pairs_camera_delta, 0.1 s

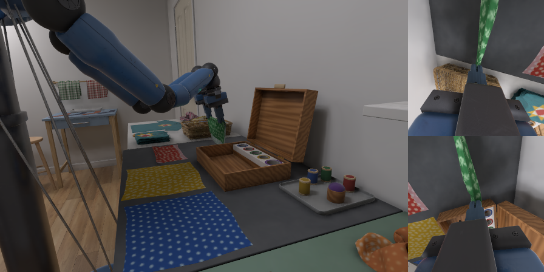R 78 -73 1054, 25 92 29, 92 -32 23, 2. L 27 -108 1210, 25 92 29, -92 32 -23, 2. Base. Camera 332, -4 -97 -24

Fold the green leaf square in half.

R: position x=+0 y=+0 z=+0 rotation rx=-0.1 ry=+0.0 rz=+0.0 grip=+1 | L: position x=+0 y=+0 z=+0 rotation rx=+0.1 ry=+0.0 rz=+0.0 grip=-2 | base forward=+0 left=+0 turn_left=+0.0
